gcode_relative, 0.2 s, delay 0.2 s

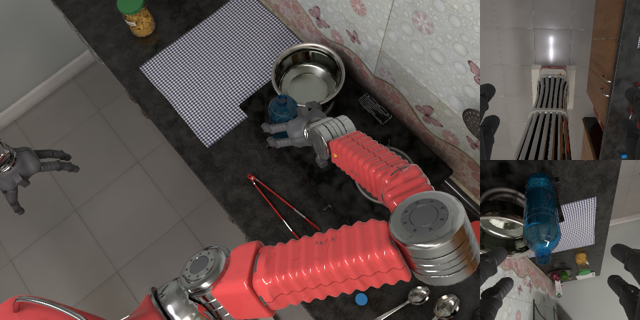R 252 -595 397, 62 -4 -78, 19 98 11, 106, tips 18 -61 147, 18 60 147, -18 60 147, -18 -60 147. L 466 -62 507, 0 0 -100, 0 -100 0, 126, tips 18 74 147, 18 -74 147, -18 -74 147, -18 74 147. Camera -130 -307 1454, 34 -12 -93, -62 -77 -13

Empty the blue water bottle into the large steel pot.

T1 G91 G1 X-3.5 Y-0.9 Z-9.9 A-0.8 B-2.8 C-1.5 S109.3
